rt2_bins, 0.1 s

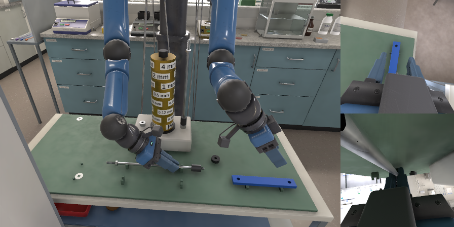R 581 87 30, -5 77 -64, -100 -7 0, 7. L 598 364 137, -4 64 -77, 100 6 0, 48. Base. Camera 1058 124 547, -83 -9 -56, -12 99 2

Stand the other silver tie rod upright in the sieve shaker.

0 128 127 135 129 126 129 255 128 128 128 128 128 128 125 128 128 128
